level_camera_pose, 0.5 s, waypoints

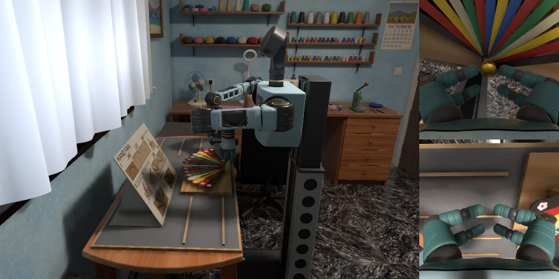R 20 550 1631, 0 100 0, -3 0 -100, 13, tips 19 -15 109, 19 14 109, -19 15 109, -19 -15 109. L 90 585 1350, 0 100 0, -17 0 99, 27, tips 19 21 109, 19 -22 109, -19 -21 109, -19 21 109. Base. Camera 662, 0 32 95, 100 -1 0
R505637658500600500497500400013t500500500i500500500m500500500r500500500 L522646587500600500483500599027t500500500i500500500m500500500r500500500 B500500500

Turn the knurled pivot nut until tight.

R505637658501600500496500400012r500501500 L518646591500600500400500508027
